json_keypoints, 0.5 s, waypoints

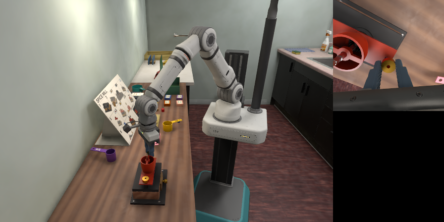R 559 -264 127, 0 0 -100, -64 -77 0, 25. Base. Camera 1231 90 704, -83 -33 -45, -36 93 -2
{"arm": {"points": [559.4, -263.4, 246.9, 573.2, -246.3, 126.8, 544.9, -280.7, 126.9]}, "base": [0.0, 0.0, 0.000]}

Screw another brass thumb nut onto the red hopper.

{"arm": {"points": [561.7, -262.6, 232.7, 574.5, -247.0, 112.6, 548.5, -278.6, 112.7]}, "base": [-0.1, 0.0, 0.000]}
